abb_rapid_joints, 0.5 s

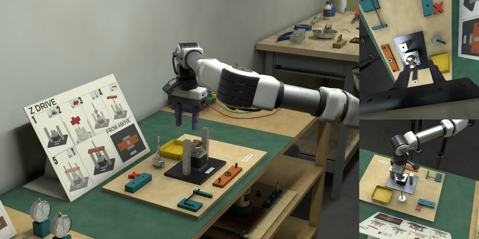R joints -44 103 92 91 77 88 -137, 793 -21 170, 1 -1 -100, 100 1 1, 46. Torso joints 636. Base. Camera 24 1317 761, 48 -81 -35, -86 -51 0
MoveAbsJ [-43.9,103.0,91.5,90.8,77.4,87.5,-137.1], vmax, fine, tool0;
g_MoveTo 46.4;
Set_torso [635.6];
Set_base [0.0,0.0,0.0];

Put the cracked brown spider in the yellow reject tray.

MoveAbsJ [-46.1,101.6,93.2,98.5,79.1,84.5,-142.2], vmax, fine, tool0;
Set_base [-0.1,0.0,0.0];
